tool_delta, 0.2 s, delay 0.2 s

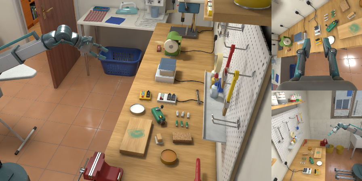R -170 694 1260, 80 57 18, -23 57 -78, 32. Base. Camera 1199, 0 60 80, 100 0 0

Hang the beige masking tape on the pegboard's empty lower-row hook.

R501501503500500500500 B568500500
